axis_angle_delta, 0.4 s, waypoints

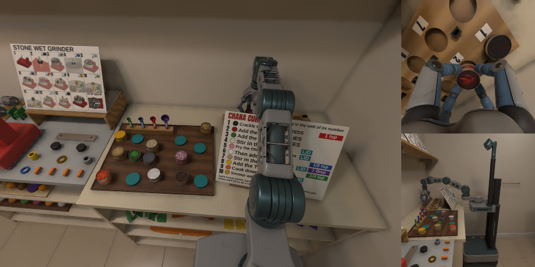R 756 -23 934, 0 0 -100, 100 9 0, 45, tips 0 -32 156, 32 0 157, 0 32 157, -32 0 157. Base. Head 5 48. Camera 19 170 1566, 67 6 -74, 9 -100 0

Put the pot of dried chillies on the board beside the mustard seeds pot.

position: 0.0 0.0 -0.6; rotation: 0.35 0.16 0.92 0.9; gripper: 3.1; thumb: 0.0 1.1 -0.4; index: -2.2 0.0 -0.9; middle: 0.0 -2.1 -0.8; ring: 2.1 0.0 -0.8
base: 0.0 0.0 0.0
head: -0.1 0.0
